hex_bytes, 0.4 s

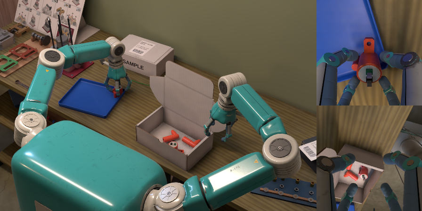R 188 1097 1167, -13 99 11, -90 -7 -42, 60, tips 0 -37 123, 37 0 123, 0 37 123, -36 0 123. L -189 1258 1606, 1 100 0, -4 0 100, 48, tips 0 30 123, 31 0 123, 0 -31 123, -32 0 123. Base. Camera 1296, -1 64 76, 100 1 0

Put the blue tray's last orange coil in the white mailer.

80080080080080080084B8008008008008008008008008008008008008007FC80C800800800C008007AF8007A7800800800859800849800800800800800
